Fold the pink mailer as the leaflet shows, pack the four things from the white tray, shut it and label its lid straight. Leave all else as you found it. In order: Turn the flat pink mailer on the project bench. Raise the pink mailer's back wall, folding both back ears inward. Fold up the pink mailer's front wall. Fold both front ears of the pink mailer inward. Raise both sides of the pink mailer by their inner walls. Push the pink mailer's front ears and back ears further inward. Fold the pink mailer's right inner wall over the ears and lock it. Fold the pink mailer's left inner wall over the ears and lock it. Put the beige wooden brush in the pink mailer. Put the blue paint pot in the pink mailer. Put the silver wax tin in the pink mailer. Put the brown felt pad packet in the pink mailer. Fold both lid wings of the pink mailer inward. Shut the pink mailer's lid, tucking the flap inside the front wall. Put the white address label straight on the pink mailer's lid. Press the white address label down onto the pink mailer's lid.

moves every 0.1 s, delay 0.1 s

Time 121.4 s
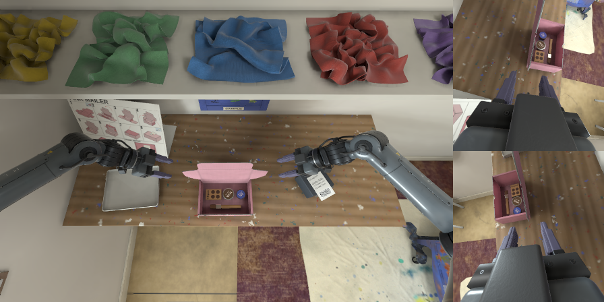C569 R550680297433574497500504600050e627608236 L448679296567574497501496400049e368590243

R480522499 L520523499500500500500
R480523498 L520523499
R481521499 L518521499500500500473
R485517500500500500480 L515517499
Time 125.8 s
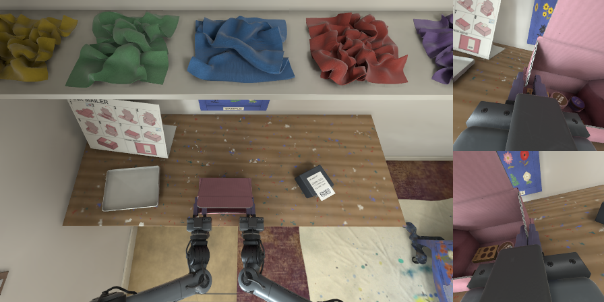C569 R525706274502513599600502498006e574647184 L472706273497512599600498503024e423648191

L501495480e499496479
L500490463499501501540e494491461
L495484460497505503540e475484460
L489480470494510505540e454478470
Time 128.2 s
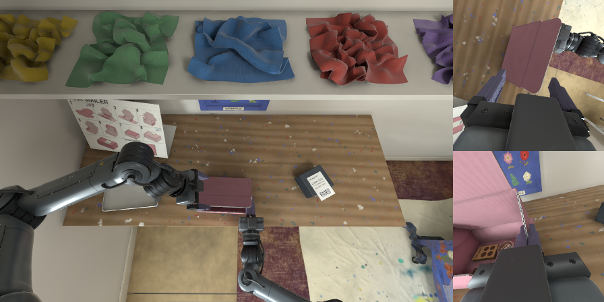C569 R525706274502513599600502498006e573647184 L488666273540591497505494400092e392604262

L529502504497504502500e533485530
L513500502
hold
L500500500500500500500
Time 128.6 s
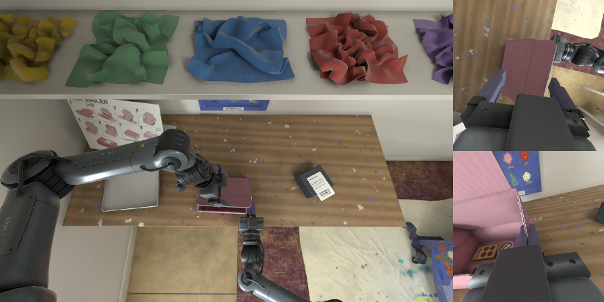C569 R525706274502513599600502498006e573647184 L499666275537592492500491400092e400600270

hold
hold
hold
L499509502500502500500
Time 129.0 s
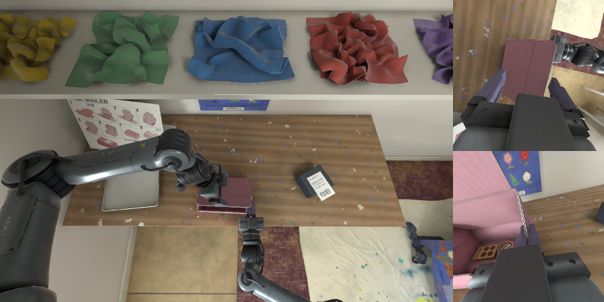C569 R525706274502513599600502498006e573647184 L499667275537592492500491400092e401600270

L499519505500503500500
L499522506500504500500
L500520504500504499500
L499520494498502499500
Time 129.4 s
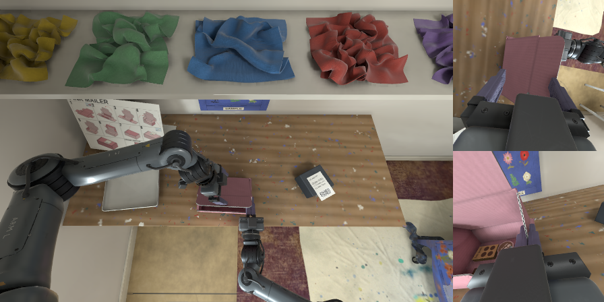C569 R525706274502513599600502498006e573647184 L498675277537592490494491401092e401603269

L499521484497500500500
L498524483498500501500
L499527488498500501500
L499528496497500500500
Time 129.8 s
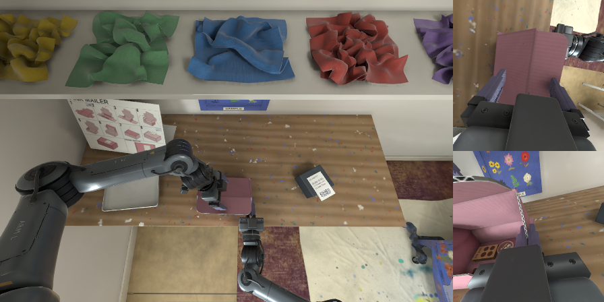C569 R525706273502511599600502498006e573647184 L498685272537592486495487401092e402608266

L500529502497501500500
L500527509498500501500
L500524513498500501500
L500519514497500500500
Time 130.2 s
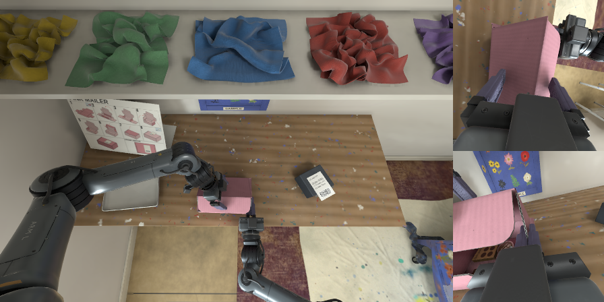C569 R525706274502512599600502498006e573647184 L498694274537591481494482402092e404611265

L500513512496500500500
L500507507
L501503504
hold
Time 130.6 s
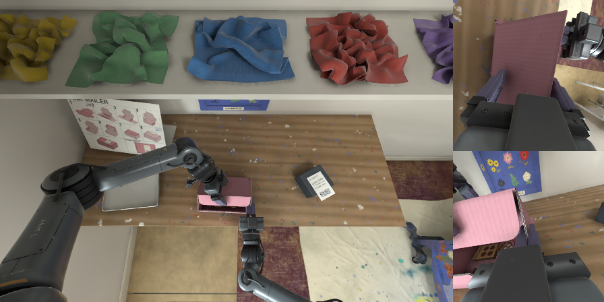C569 R525706274502513599600502498006e573647184 L498699278537590476494477403092e409613266

hold
R500499500501500500518
hold
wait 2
L500500501
